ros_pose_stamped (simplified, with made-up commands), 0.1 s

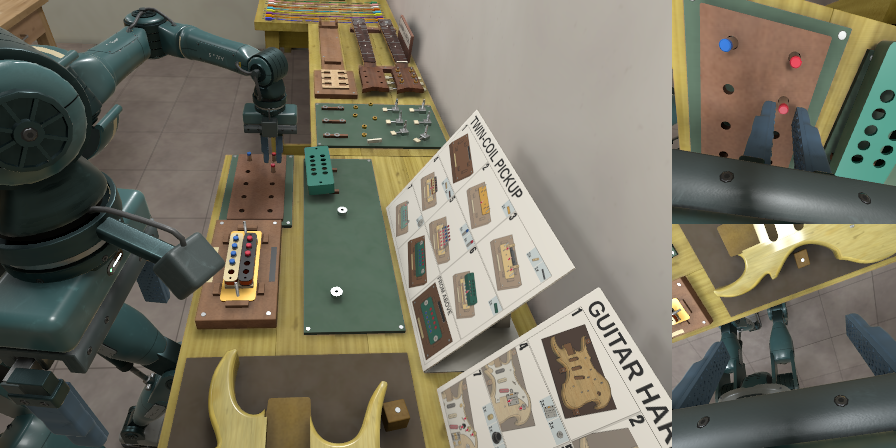R 364 -220 1163, 0 0 -100, 0 -100 0, 110. L 348 427 908, -1 0 -100, 99 13 -1, 17. Base. Camera 525 -386 1471, -2 73 -68, 100 7 5
right_pose: {position: {x: 0.3641, y: -0.2199, z: 1.1631}, orientation: {x: -1.000, y: 0.000, z: 0.000, w: 0.000}}
right_gripper: {position: 0.1100}
left_pose: {position: {x: 0.3483, y: 0.4271, z: 0.9082}, orientation: {x: -0.661, y: -0.751, z: 0.003, w: 0.001}}
left_gripper: {position: 0.0173}
base: {forward: 0.0000, left: 0.0000, turn_left: 0.000}

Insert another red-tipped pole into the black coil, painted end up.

right_pose: {position: {x: 0.3644, y: -0.2199, z: 1.1630}, orientation: {x: -1.000, y: 0.000, z: 0.000, w: 0.000}}
left_pose: {position: {x: 0.3479, y: 0.4260, z: 0.8970}, orientation: {x: -0.661, y: -0.751, z: 0.004, w: 0.002}}
base: {forward: -0.0001, left: 0.0001, turn_left: 0.000}
